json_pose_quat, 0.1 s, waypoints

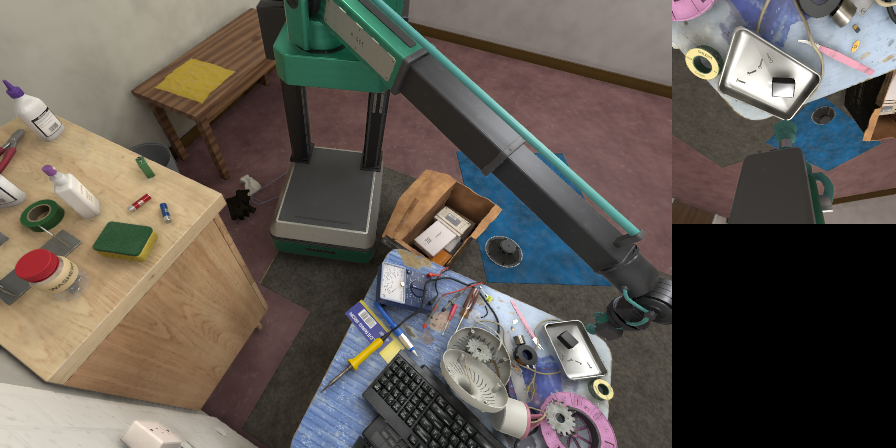R 666 746 648, 0 0 -100, -51 -86 0, 40. Camera 970 188 1426, -54 -9 -84, -16 99 0
{"arm": {"position": [0.666, 0.746, 0.648], "rotation": [0.000, 0.965, -0.263, -0.001], "gripper": 0.040}}

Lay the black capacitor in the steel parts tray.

{"done": true}
